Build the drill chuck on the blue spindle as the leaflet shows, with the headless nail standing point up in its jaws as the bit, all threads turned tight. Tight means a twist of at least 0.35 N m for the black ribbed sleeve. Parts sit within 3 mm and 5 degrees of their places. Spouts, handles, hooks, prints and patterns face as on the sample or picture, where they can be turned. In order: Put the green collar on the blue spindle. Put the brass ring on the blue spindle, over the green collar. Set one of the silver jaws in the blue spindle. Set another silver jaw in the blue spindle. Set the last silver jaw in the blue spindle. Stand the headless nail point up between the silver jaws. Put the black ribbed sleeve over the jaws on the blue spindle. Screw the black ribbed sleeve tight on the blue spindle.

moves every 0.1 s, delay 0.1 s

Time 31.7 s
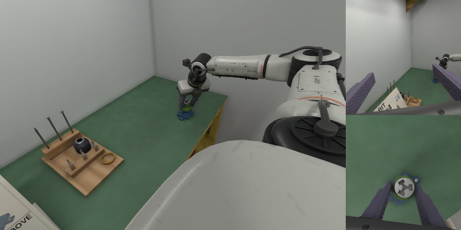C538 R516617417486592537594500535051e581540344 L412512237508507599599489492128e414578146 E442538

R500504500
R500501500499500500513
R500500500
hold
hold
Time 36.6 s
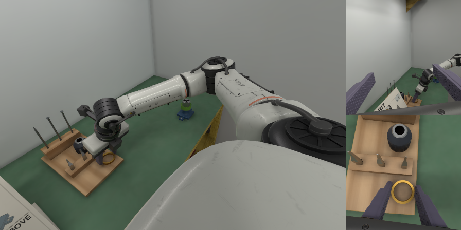C538 R439625347468592522557500582050e531550356 L412512237508507599599489492128e414578146 E442538

R500498500500500500490
R501490501500501500490
R503479504500502500500
R514471513500504499500
R525468523499506499500
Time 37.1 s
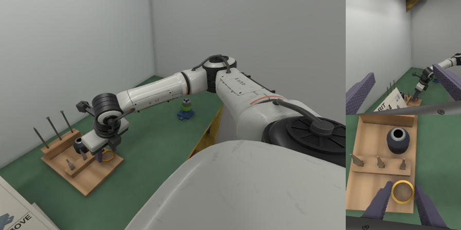C538 R441619349469592523559500581050e534547357 L412512237508507599599489492128e414578146 E442538

R534471531499508500500
R539477537500509499500
R542483539500510499500
R543487541500510499500
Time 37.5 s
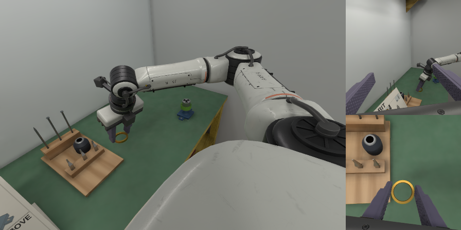C538 R456607363472593526568500573050e551543356 L412512237508507599599489492128e414578146 E442538

R545490541500510499500
R545491541500511500500
R544493541500511500500
R544495542500511499500
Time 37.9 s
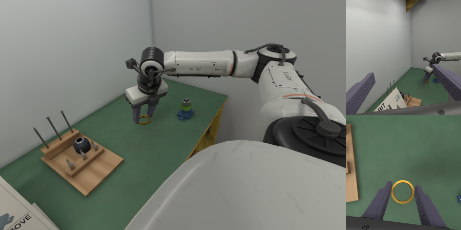C538 R476603381477593529579500561050e567541351 L412512237508507599599489492128e414578146 E442538

R544497542501511499500
R544497542501511500500
R545498542501510500500
R544500541501509500500
